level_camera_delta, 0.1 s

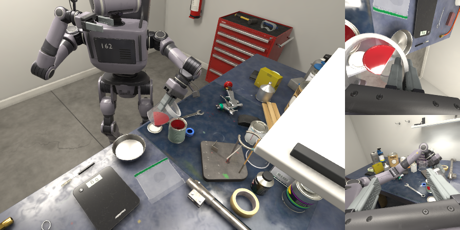R -284 346 942, 97 7 -23, -22 -5 -97, 94. L -3 551 620, -52 76 -39, -62 -65 -43, 9. Camera 1668, 5 69 72, 100 -7 0

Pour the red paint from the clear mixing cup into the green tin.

R500500500 L491516497499501504491
